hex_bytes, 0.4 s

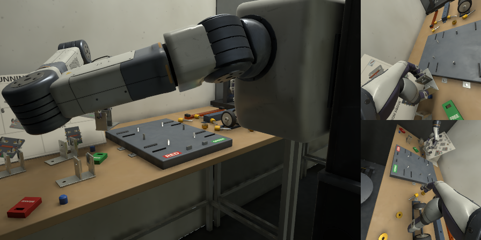R 268 172 1097, 0 100 1, -98 0 -18, 96, tips 15 -12 123, 24 105 124, 6 106 125, -10 40 66, -21 39 60. L -266 207 909, 0 100 -1, -18 -1 -98, 36, tips 15 -21 124, 24 -71 125, 7 -72 126, -10 -42 56, -22 -42 51. Base. Camera 1164, -1 25 97, 100 2 0

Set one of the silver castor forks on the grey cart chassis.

8008008008008008000008008008008008008008008008008008008008008008008D34938A780E7F0E7FC6F800800800800800800800800800800800800800800800800800800
